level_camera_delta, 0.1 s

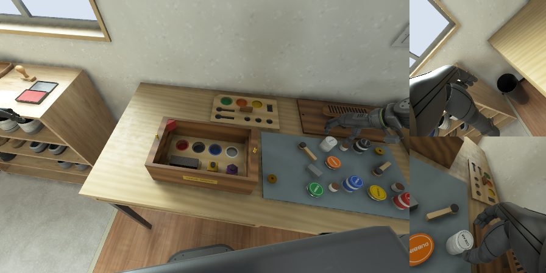R 473 530 384, 0 100 0, -76 0 65, 49, tips 12 8 104, 20 70 105, 6 71 105, -8 34 55, -18 33 50. L -540 401 298, 0 100 0, -11 0 -99, 81, tips 13 10 103, 18 -89 104, 3 -90 105, -11 -90 102, -24 -88 86. Base. Head -9 54. Camera 1492, 0 81 58, 100 0 0

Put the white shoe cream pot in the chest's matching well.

R499508500500496500499t500500500i500500500m500500500r500500500l500500500 L500500500 B500500500 E501500
